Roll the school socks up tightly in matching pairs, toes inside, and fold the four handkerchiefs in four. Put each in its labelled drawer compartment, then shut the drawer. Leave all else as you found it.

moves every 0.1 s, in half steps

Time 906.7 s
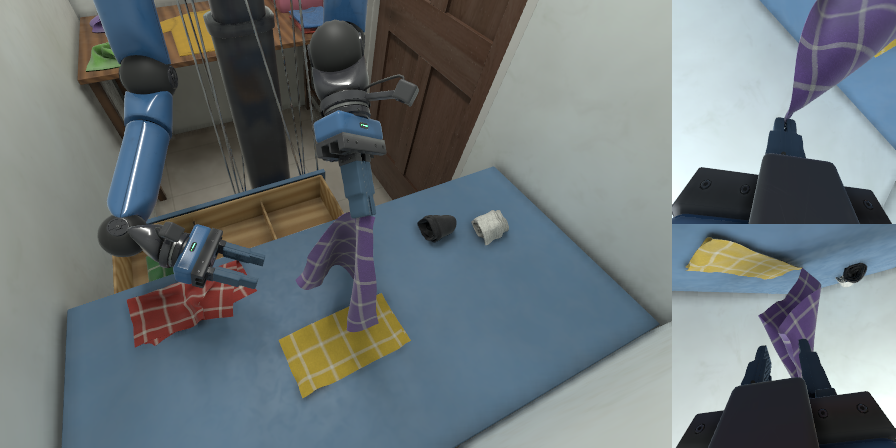C553 R469632322595528486515500599036e411587405 L511587319517556419568553551002e507585440

hold
hold
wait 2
R502498501497502501500
R506498501495504502500
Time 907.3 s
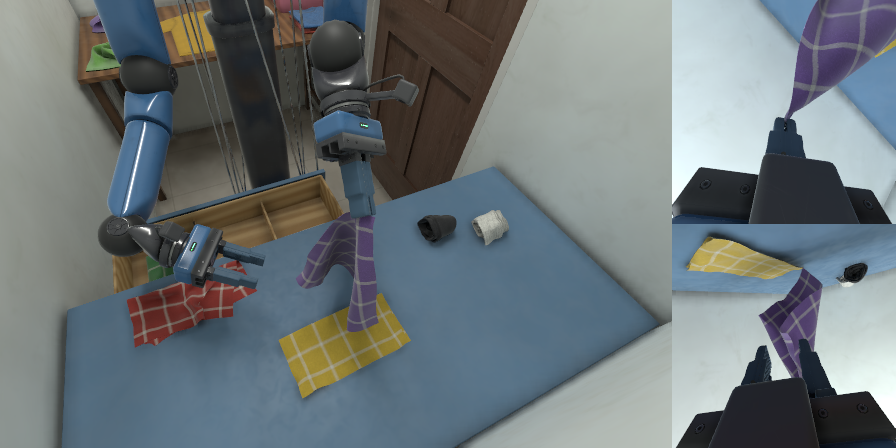C553 R469631322595528485516501599036e411587405 L511587319517556419568553551002e507585440

R510498502490506502500
R512496503487506505497
R512494503487508505500
R514494502487510505500
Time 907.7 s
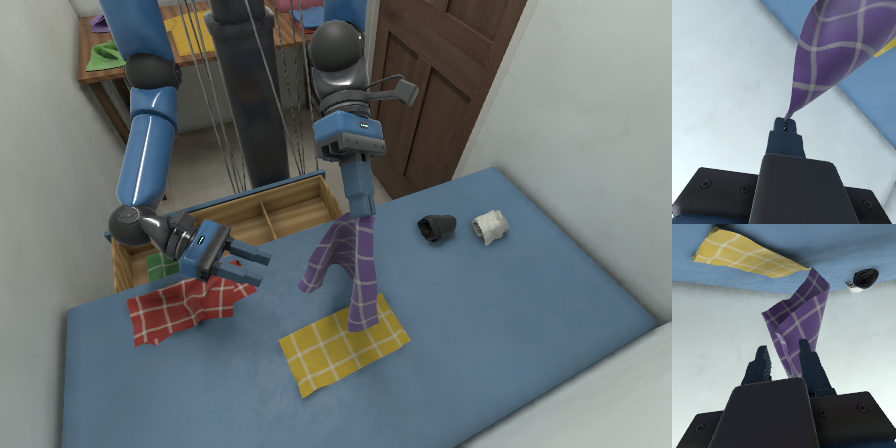C553 R472631322593530479519508598036e411588410 L511587319517556419568553551002e507585440

R514494502484510506500
R514494502484510506497
R514494502484510506500
R514494502484510506500
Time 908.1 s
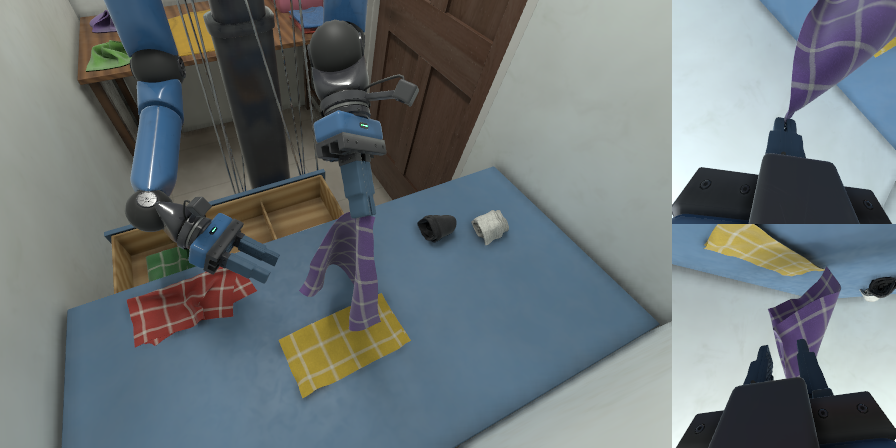C553 R475630322590531469526520594032e411588417 L511587319517556419568553551002e507585440

R514494502484510506500
R514494502484510506500
R512496503487510505500
R510496502489508504497
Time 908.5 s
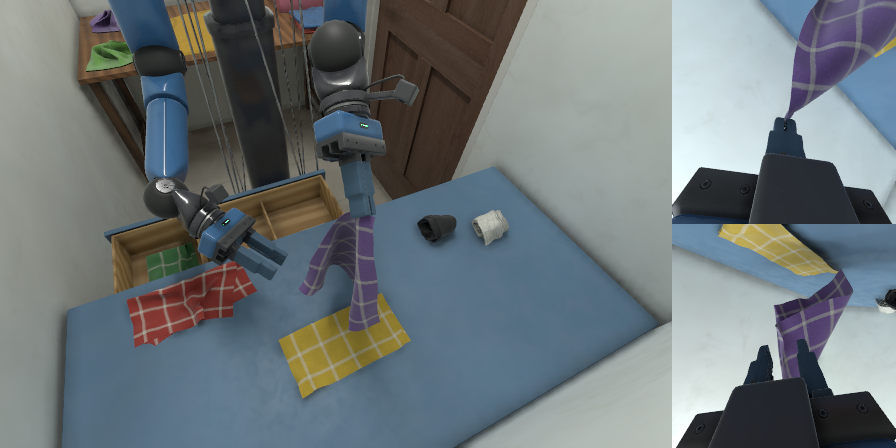C553 R478629323585531457532534588032e410588422 L511587319517556419568553551002e507585440

R508496501490506502497
R506496501492504503500
hold
R502498501
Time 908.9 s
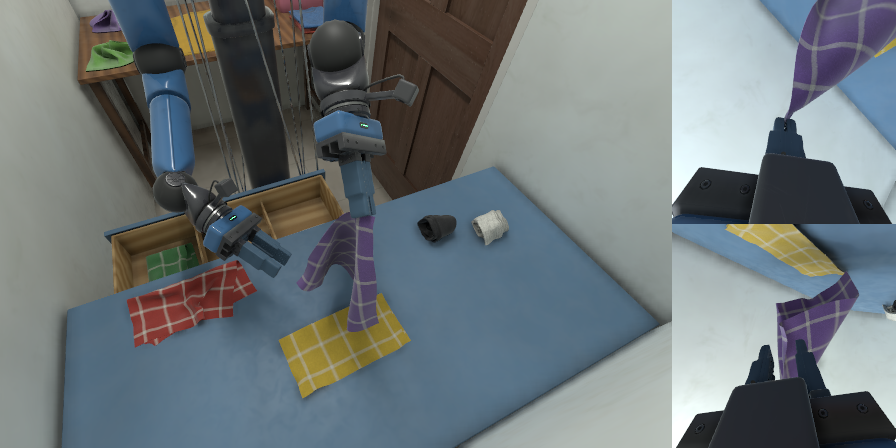C553 R480628323583530453534539585029e409588424 L511587319517556419568553551002e507585440

hold
hold
hold
hold
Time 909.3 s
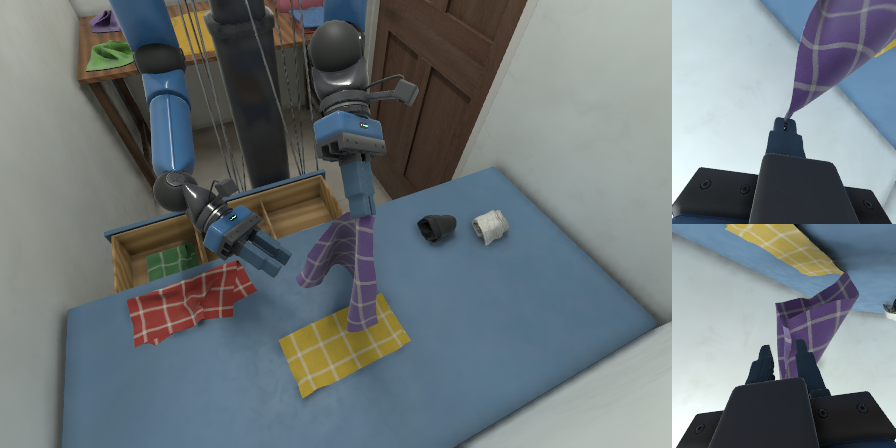C553 R480628323583530453534539585029e409588424 L511587319517556419568553551002e507585440

hold
hold
R502500501498504499500
R504502502498508499500
R507502503497512501500
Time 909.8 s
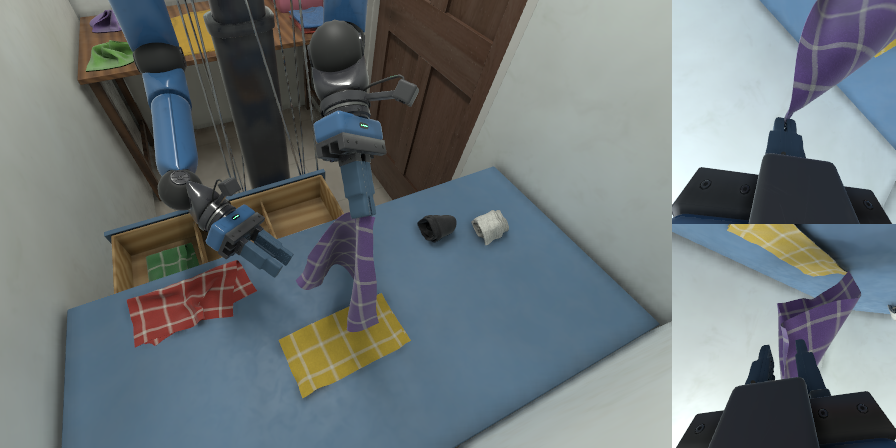C553 R480628323581530450537540584029e409588425 L511587319517556419568553551002e507585440

R510502502497514501497
R509502504496516500500
R509504504495518502500
R512506503495518502500
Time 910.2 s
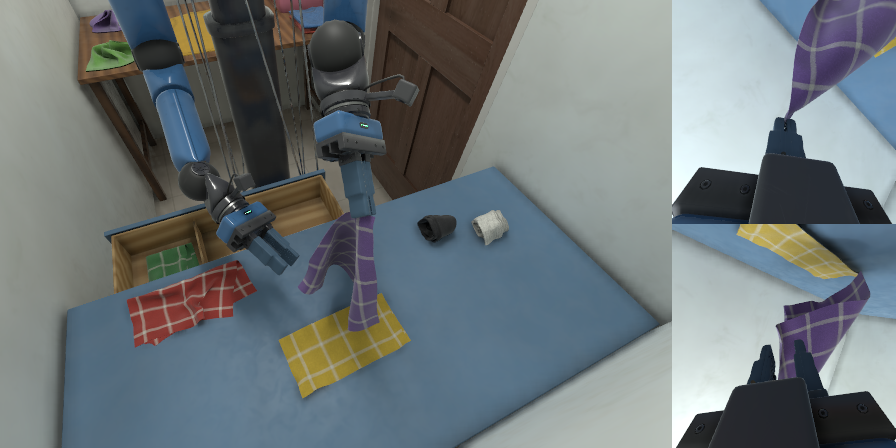C553 R482629324574529440546543577026e407588429 L511587319517556419568553551002e507585440

R511504501496516500500
R512506499497510501500
R515506496
R518506490
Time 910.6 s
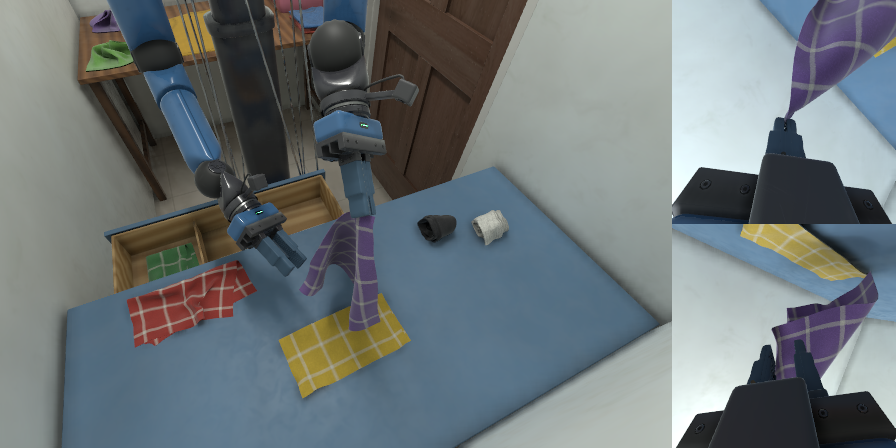C553 R486630323569528433552545573026e407588428 L511587319517556419568553551002e507585440

R518506484
R518506480
R516506479
R512504483
